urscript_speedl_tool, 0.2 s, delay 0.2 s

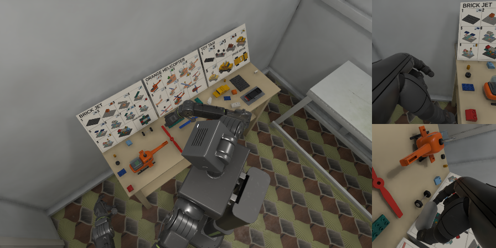R -68 1248 667, -24 86 45, -76 12 -64, 32, tips 12 8 105, 12 68 105, 5 38 53, -8 35 47, -18 35 43. L -342 1184 193, 27 80 54, 89 1 -46, 47, tips 13 2 104, 13 -79 105, 5 -37 62, -9 -34 55, -18 -33 50. Base. Camera 1404, 2 89 46, 100 -2 0

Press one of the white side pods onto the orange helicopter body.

speedl(in_tool([-0.001, 0.002, -0.001, 0.00, 0.00, 0.00]), a=5) # right
rq_move(200) # right
set_thumb([0.000, 0.000, 0.000]) # right
set_index([0.000, 0.000, 0.000]) # right
set_middle([0.000, 0.000, 0.000]) # right
set_ring([0.000, 0.000, 0.000]) # right
set_little([0.000, 0.000, 0.000]) # right
speedl(in_tool([-0.003, -0.002, -0.001, 0.00, 0.00, 0.00]), a=5) # left
rq_move(106) # left
set_thumb([0.000, 0.000, 0.000]) # left
set_index([0.000, 0.000, 0.000]) # left
set_middle([0.000, 0.000, 0.000]) # left
set_ring([0.000, 0.000, 0.000]) # left
set_little([0.000, 0.000, 0.000]) # left
set_base([0.018, 0.063, 0.08])
